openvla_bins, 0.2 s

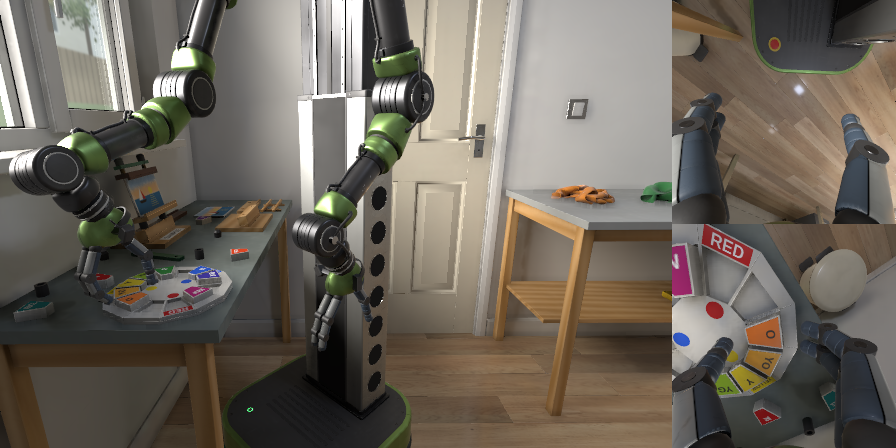R -402 121 682, 6 98 20, -50 20 -84, 76, tips 0 -67 145, 12 26 147, -12 25 147. L 19 222 791, 0 96 26, 74 -18 65, 126, tips 0 75 145, 12 -74 147, -12 -74 147. Base. Camera 1089, -1 -96 -26

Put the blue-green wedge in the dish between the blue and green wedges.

127 127 128 127 125 127 173 128 135 128 128 139 128 128 140 128 128 128 128 128 128 128 255 128 128 128 128 128 128 128 128 128 128 128 128
